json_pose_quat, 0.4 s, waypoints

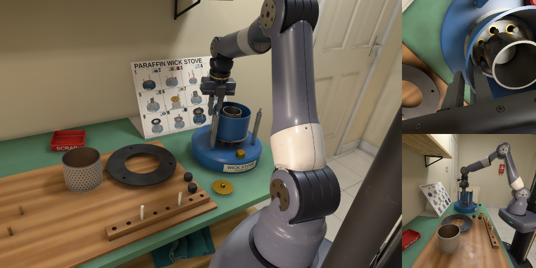R 485 -262 180, 1 0 -100, -64 -77 -1, 17. Base. Camera -44 524 650, 51 -69 -51, -77 -64 10
{"arm": {"position": [0.485, -0.262, 0.180], "rotation": [0.003, -0.941, 0.339, -0.003], "gripper": 0.017}, "base": [0.000, 0.000, 0.000]}

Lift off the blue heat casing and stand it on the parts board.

{"arm": {"position": [0.486, -0.262, 0.180], "rotation": [0.003, -0.941, 0.339, -0.002], "gripper": 0.000}}
